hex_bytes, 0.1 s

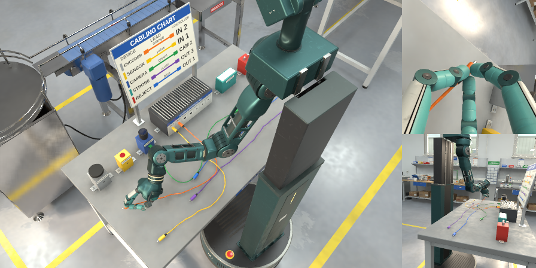R -279 1233 535, -71 64 -29, -63 -39 68, 4, tips 0 -8 150, 9 5 153, -11 6 152. Base. Camera 1311, 0 82 58, 100 0 0

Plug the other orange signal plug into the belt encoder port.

80C85780E76D7A6892DD3800800800800800800800800800800800800
